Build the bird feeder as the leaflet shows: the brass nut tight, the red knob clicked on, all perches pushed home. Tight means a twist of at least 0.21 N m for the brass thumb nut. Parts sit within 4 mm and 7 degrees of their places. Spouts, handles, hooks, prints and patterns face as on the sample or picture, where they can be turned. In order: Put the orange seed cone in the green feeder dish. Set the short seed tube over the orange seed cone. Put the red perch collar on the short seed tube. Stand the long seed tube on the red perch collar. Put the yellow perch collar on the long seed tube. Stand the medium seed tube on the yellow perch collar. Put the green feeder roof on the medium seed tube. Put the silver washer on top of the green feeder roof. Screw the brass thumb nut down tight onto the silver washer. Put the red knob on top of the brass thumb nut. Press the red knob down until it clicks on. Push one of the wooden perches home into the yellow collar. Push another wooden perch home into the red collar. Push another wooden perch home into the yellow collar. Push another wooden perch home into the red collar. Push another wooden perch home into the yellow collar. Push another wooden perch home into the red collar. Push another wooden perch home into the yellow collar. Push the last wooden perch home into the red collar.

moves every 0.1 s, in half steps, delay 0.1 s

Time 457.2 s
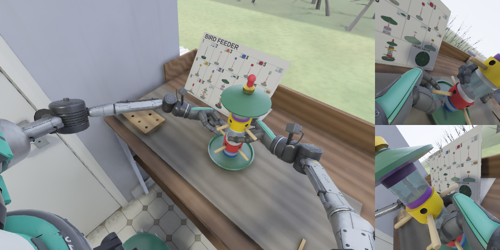C548 R533613347410538523525500597042t516516624i523572625m507575624r490544556l478542551e540563243 L526630364556536426422492437008t516469624i516437625m506456574r490460566l479461560e405594349

L500500497
L502500496
L502500496
hold
Lm500501501
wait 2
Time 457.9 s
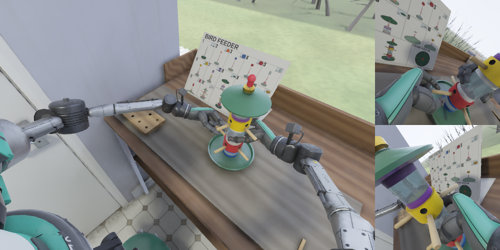C548 R533613347410538523525500597042t516516624i523572625m507575624r490544556l478542551e540563243 L526630364556536426423492437008t516469624i516437625m506456573r490460566l479461560e405594349

Lt502498500i501501500
hold
Li501501500
Lt501498500i501502500
Lt500498500
Lt500498500
Lt500497500i501502500
Li501502500
Lt501497500i501502500
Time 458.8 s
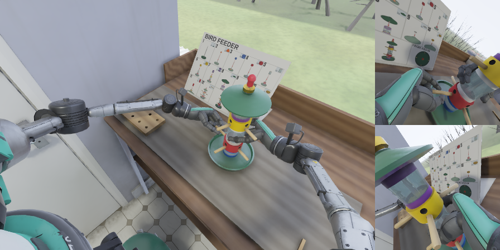C548 R533613347410538523525500597042t516516624i523572625m507575624r490544556l478542551e540563243 L526630364556536426423492437001t518465624i518440625m506457574r490460566l479461560e405594349

Lt501497500i501503499
Lt501497500i501504499
Lt501496499
Lt501495499i501503499
Lt502494499
Lt501495499i500504499
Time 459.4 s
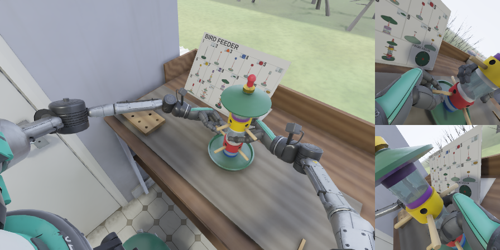C548 R533613347410538523525500597042t516516624i523572625m507575624r490544556l478542551e540563243 L526630364556536426423492437000t518463624i519441625m506457574r490460566l479461560e405594349

Li500504499
hold
Ri498476491
Li500504499
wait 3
L503498494
L506498495503502500500
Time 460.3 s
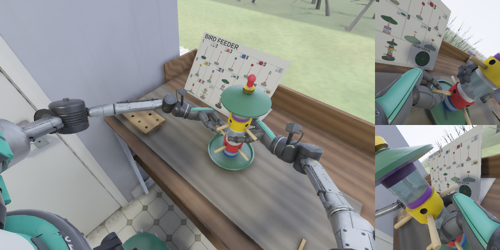C548 R533613347410538523525500597042t516516624i524571625m507575624r490544556l478542551e540563243 L526630364556536426423492437000t518462625i520441626m506457574r490460566l479461560e405594349

L506498495506504500500
L506496492506504500500
L506496492506504500500
L506498492t502496499i500503499
Lt503496499
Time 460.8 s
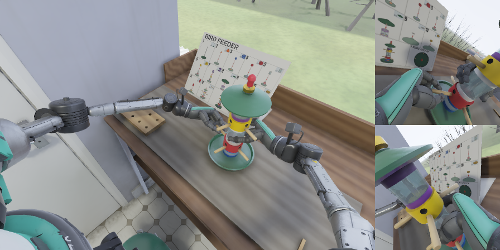C548 R533613347411538523525500597042t516516624i524571625m507575624r490544556l478542551e540563243 L526629364555539426421494439000t518462625i520441626m506457573r490460566l479461560e406593350

L506500492500502500500t504496499
hold
hold
Lt501495498
hold
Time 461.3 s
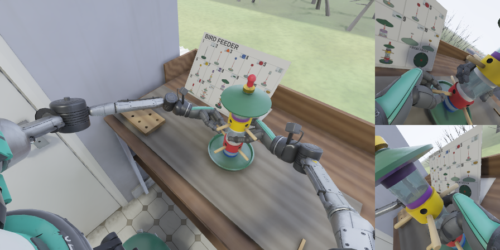C548 R533613347411538523525500597042t516516624i524571625m507575624r490544556l478542551e540563243 L526629364554540426421494439000t520462625i520441625m506457573r490460566l479461560e406593350

L505500490
R499502501 L506502489
R498502504 L508504488
R497502506 L511504485
R495502507 L515504481499502499500
R494502508 L517504477t500495498
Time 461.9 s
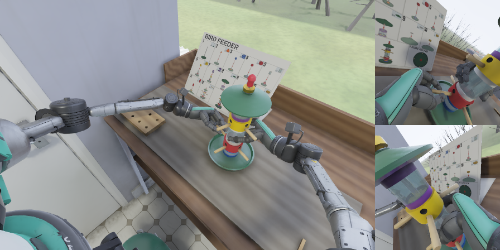C548 R533613347411538523525500597042t516515624i524571624m507574624r490544555l478542551e539563243 L526629363554540426421494439000t520463624i520441625m506457572r490460566l479461560e406593349

R494502508 L517504477m500500502
R492502510 L515502478e507494502
L515502478
R492502510 L515502475t499494499m500500502
L515504475
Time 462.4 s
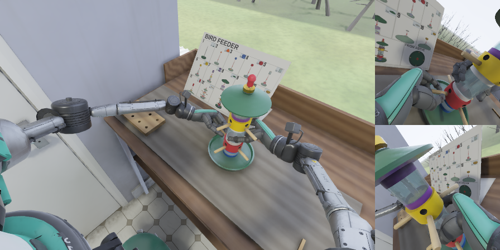C548 R533613347411538523525500597042t516515624i524570624m507574624r490544555l478542551e539563244 L529630360554539426421495439000t520463624i520442625m506457572r490460566l479461560e408593349

L515504475
R491502511 L517502471
Rt504550481i498481495m499482494 Lt502493498
R491502511 L515502472i500502499
Lt503493498
Lt503494498m500500503
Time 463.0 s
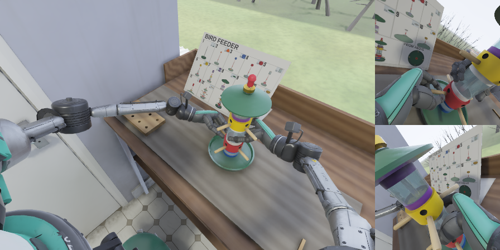C548 R534613348411539523525501597042t516514624i524569624m507573624r490544555l478542551e539563244 L529630359555539426421495439000t519464625i520443624m506456569r490460566l479461560e408593349

L512502475t502496499m500500502
R494504503 L508502485t501499500i500501500m500500502
R499504496500504500500 L501500499500502500500t500501500i500499500m500500501
R500504494 L486496526t500501500i500498500
R499504496499506501500i497480493m498481493 L466492555t500502500i500498500m500500501
R500504497500506503500 L447480575500498500500t500502500i500497500
R500504497499506501500 L437466574500498500500t500507500i500494501m500500501e465476515
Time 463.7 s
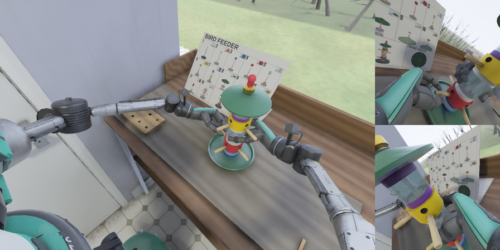C548 R534613347411539525528500596042t516516624i524571625m507575625r490544556l478542551e540562242 L526629364554539426421495439003t519466625i520441625m506455569r490460566l479461560e407593349

R500504500499506501500 L438456559t498512500i498487501m500501503
R500504500499506501500 L444452543t497516500i497483501m500501503
R500504497499508501500 L459462526t497514499i496485500m500501503
R500504497499508501500 L472474517i497492500m500500502
R500504500499508501500 L487486506
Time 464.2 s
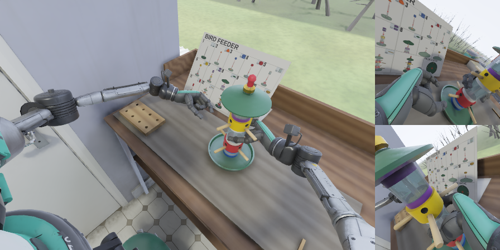C548 R534613347412538528531500595042t516516624i524571625m507575625r490544556l478542551e541561240 L512619378555539426421495439027t516482625i517424626m506456573r490460566l479461560e397587353

R500504500499508501500t504548482i497478493m499479492 L496494501
hold
hold
hold
R500500500500500500500
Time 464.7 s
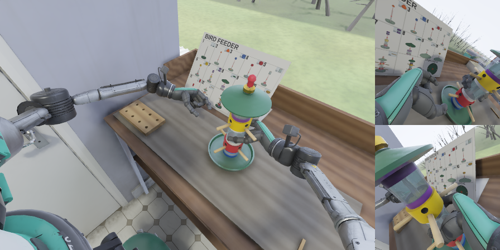C548 R534613347413538530533500594042t516516624i524571625m507575625r490545556l478542551e542561239 L510617379555539426421495439032t515486624i515421626m506456574r490460566l479461560e396587353

hold
hold
hold
R500500500500500500500
hold
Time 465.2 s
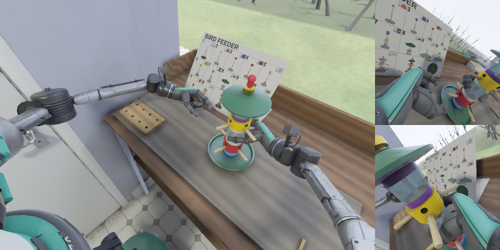C548 R534613347412538529532500595042t516516624i524571625m507575625r490544556l478542551e542561239 L510617379555539426421495439032t515486624i515421626m506456574r490460566l479461560e396587353

hold
hold
R500500500499502501500t502535490i498484496m499485495
R500502500499504501500t500511499i499495499m500495499
R500502500499502501500t500499500i500501500m500501500
R500502500499498501500t500499500i500501500m500501500
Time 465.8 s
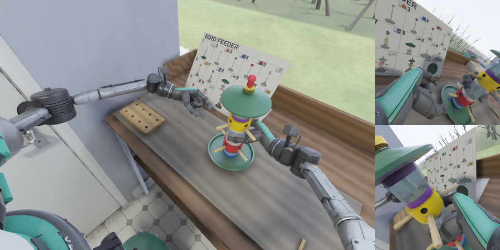C548 R534613347413538530532500595043t516515624i524571625m507575625r490544556l478542551e542561239 L510617379555539426421495439032t515486624i515421626m506456574r490460566l479461560e396587353

R501502499t500499500i500502500m500502500
R503502500500498500500t500499500i500502500m500502500
Rt499496500i500508500m500506500r500499502l500499501
R504498499t499491500i499513500m499511500r500498504l501498503
R513500494t498487499i499516500m499515500r500496505l501498506
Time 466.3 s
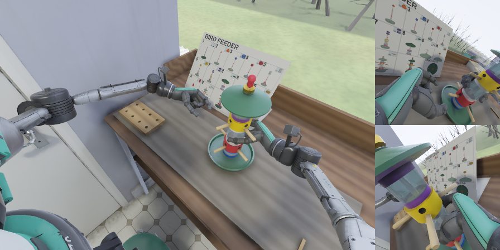C548 R534614347412538528531500595051t517512624i524576625m507579625r490543556l478542551e541562240 L510617379555539426421495439032t515486624i515421626m506456574r490460566l479461560e396587353

R525502488t499489500i499514500m499513500r500499504
R540506482t499494500i500508500m500507500r500500504
R555508477m500502500r500500504l500500502
R569508472r500500502l500500502
R576508471r500500502
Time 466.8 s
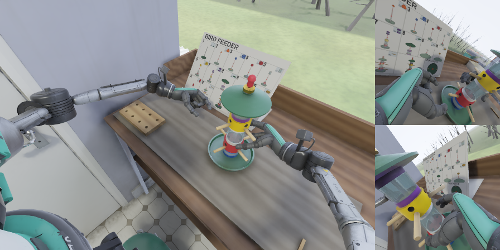C548 R542615344412538529531500595081t515499624i524594626m506595625r490541563l479540557e541564240 L510617379555539426421495439032t515486624i515421626m506456574r490460566l479461560e396587353

R572506475r500500502
R558502480t500501500l500500501
R540500485r500499501
R520498490
hold
